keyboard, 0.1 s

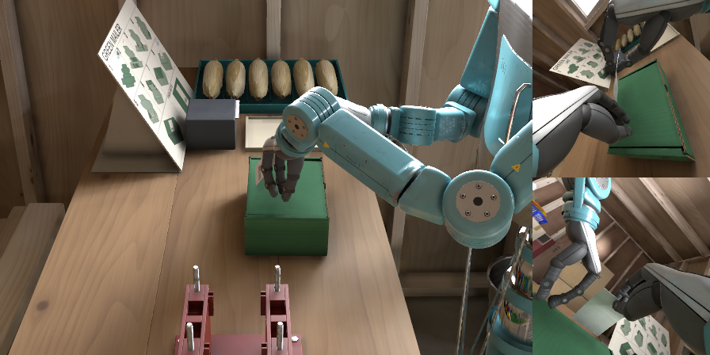R 56 602 1245, -85 53 0, -53 -85 0, 0, tips 15 44 122, 21 54 124, 5 55 124. L 31 662 1150, -1 100 3, 48 3 -88, 5, tips 15 -37 124, 21 -57 126, 5 -58 126. Base. Camera 772, 0 48 88, 100 0 0

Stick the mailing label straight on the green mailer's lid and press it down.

R> f1
